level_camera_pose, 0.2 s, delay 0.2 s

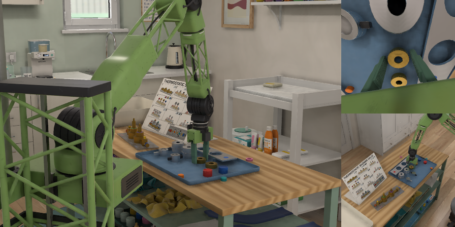R 122 617 2023, 0 100 0, 72 -1 69, 58. Base. Camera 628, 0 20 98, 100 0 0
R530654756500600500572499569058 B500500500

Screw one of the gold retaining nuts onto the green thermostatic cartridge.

R530654756500600500572499569037
